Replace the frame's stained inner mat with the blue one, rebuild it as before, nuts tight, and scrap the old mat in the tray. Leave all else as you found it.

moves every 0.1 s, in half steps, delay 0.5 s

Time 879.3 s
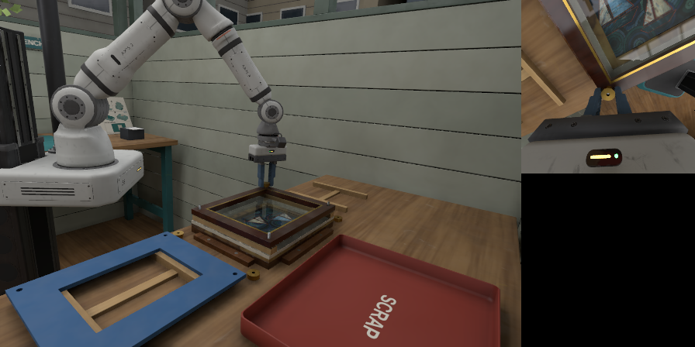C514 R507569481500600500424500435024e445441473

R500498500500376500500
R500498500500376498500
R500498500500376498500
R500498500500378500500
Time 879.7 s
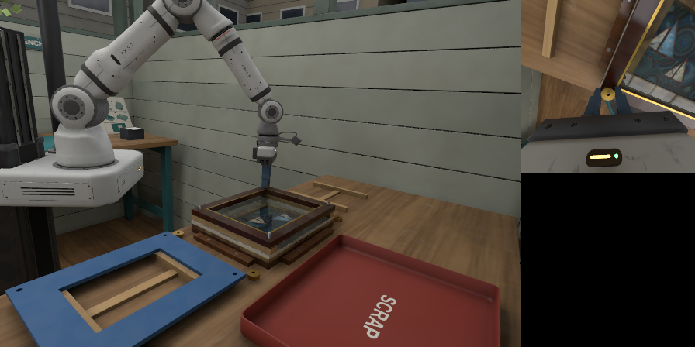C514 R507569481500600500492500400024e445441473

R500498500498378500500
R500498500498376500500
R500498502500376500500
R500498502500376500500
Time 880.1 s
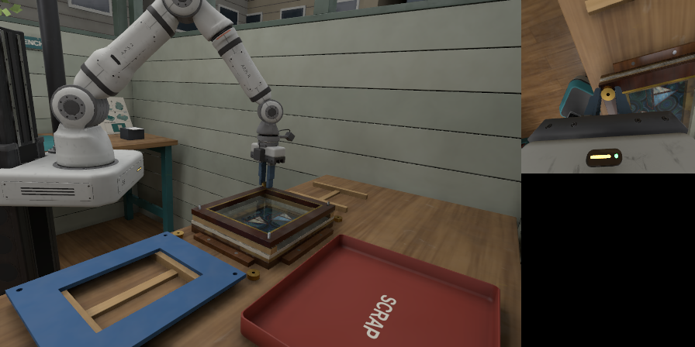C514 R507569481500600501580500440024e445441473

R500498502500376500500
R500498502500376498500
R500498500500376500500
R500498500500384500500
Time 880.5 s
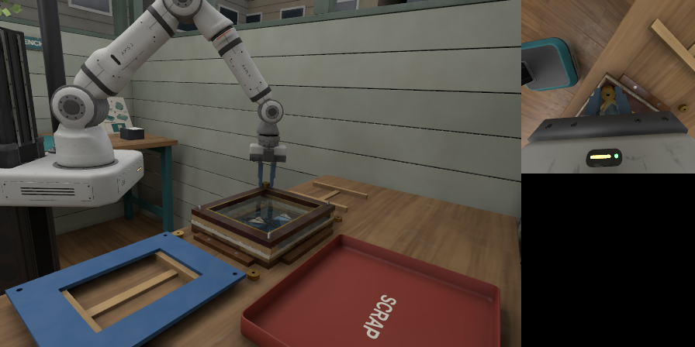C514 R507569481500600500599500514024e445441473

R500498500500426500500
hold
R500498500500496500500
hold
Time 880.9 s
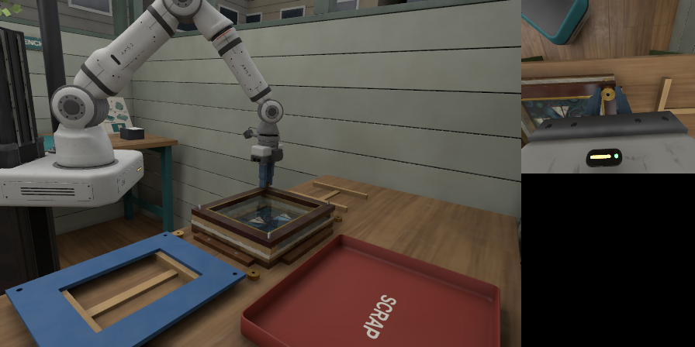C514 R507569481500600500541500591024e445441473

R500498500500508500510
R500498500500550500507
R500500500500594500500
R498500500500618500500
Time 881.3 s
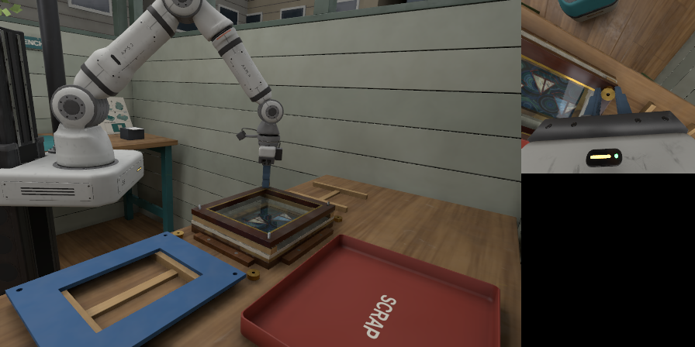C514 R507569481500600500509500600024e445441473

R498500500500622500500
R500500500500624500500
R500500500500624500500
R500500500500624500500
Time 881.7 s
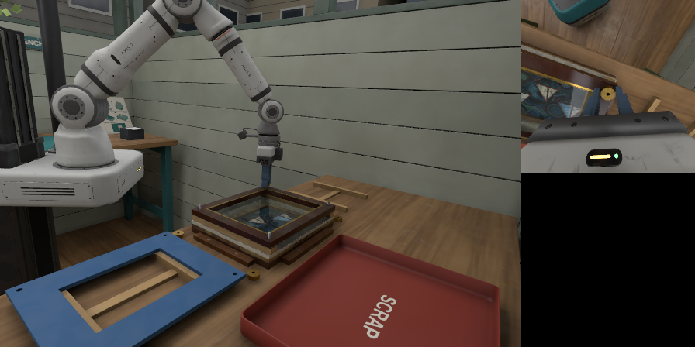C514 R507569481500600500542500591034e445441473

R498500500500624500500
R500500500500624500500
R500500500500624500500
R500498500500622500500
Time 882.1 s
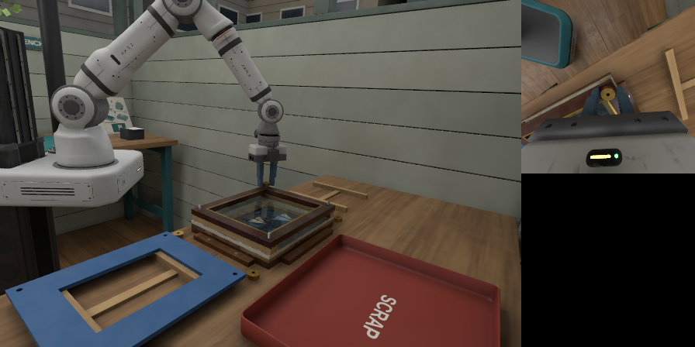C514 R507569481500600500597500524031e445441473

R498498500500622500500
R500500500502624500500
R500500500502624500500
R500500500500624500500
